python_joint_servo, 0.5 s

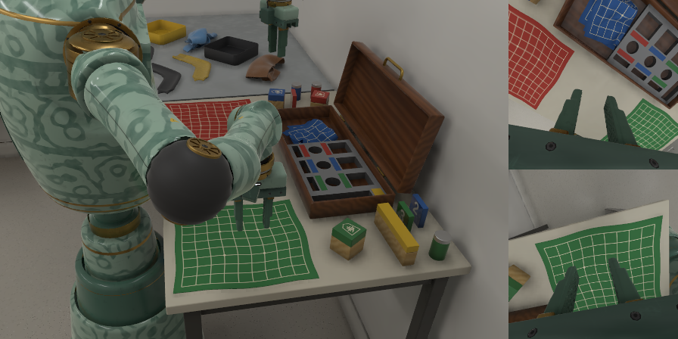R joints 88 78 -108 141 -137 91 -46, 279 -298 954, 0 0 -100, -100 9 0, 41. L joints 97 42 -83 102 -129 122 37, 469 195 1105, 0 0 -100, 31 -95 0, 31. Torso joints 380. Base. Camera 103 -958 1537, 21 80 -56, 97 -25 1
right.servo_j([1.538, 1.361, -1.876, 2.468, -2.392, 1.587, -0.802])
right.gripper.move(0.041)
left.servo_j([1.692, 0.730, -1.444, 1.782, -2.245, 2.122, 0.641])
left.gripper.move(0.031)
torso.move(0.380)
base.move(0.000, 0.000, 0.000)

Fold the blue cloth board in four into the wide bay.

left.servo_j([1.589, 0.576, -1.531, 1.424, -2.243, 1.897, 0.247])
left.gripper.move(0.050)
